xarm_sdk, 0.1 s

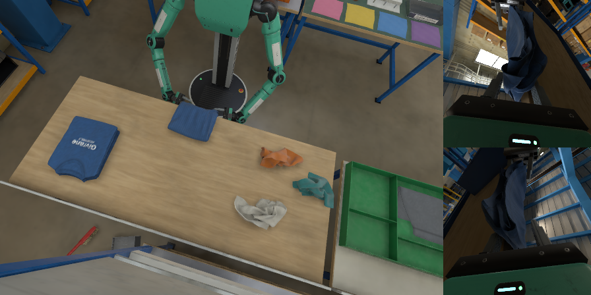R 523 -97 761, 35 86 38, -87 14 48, 56. L 531 106 764, 37 -85 37, 87 17 -47, 56. Base. Camera 1309 280 2123, -38 -4 -93, -29 96 8
right.set_servo_cartesian([523.1, -96.7, 760.8, 52.0, 52.4, 126.4])
right.set_gripper_position(436)
left.set_servo_cartesian([531.3, 106.2, 764.1, -52.0, 53.2, -124.8])
left.set_gripper_position(433)
base.move(0.0, 0.0, 0.0)

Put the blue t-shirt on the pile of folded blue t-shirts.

right.set_servo_cartesian([520.4, -97.3, 762.8, 52.0, 52.3, 126.4])
right.set_gripper_position(328)
left.set_servo_cartesian([528.6, 105.6, 765.2, -52.0, 53.1, -124.9])
left.set_gripper_position(355)
